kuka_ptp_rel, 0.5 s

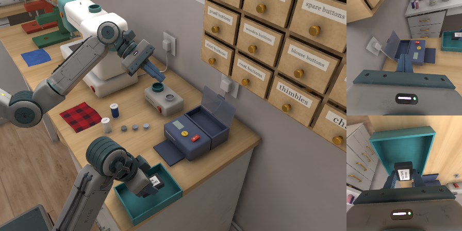R joints 17 22 120 22 -109 14, 555 -340 61, 44 -3 -90, 6 100 0, 44. L joints 49 -22 73 29 -84 109, 760 -117 205, 37 -77 -52, -91 -18 -37, 0. Torso joints 631. Camera 349 -729 729, 44 58 -68, 80 -60 0

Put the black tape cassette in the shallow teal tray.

R: PTP_REL {A1 -2.22, A2 -1.40, A3 -1.72, A4 -1.87, A5 2.19, A6 -0.96}
R: GRIP(34.4)
L: GRIP(5.0)
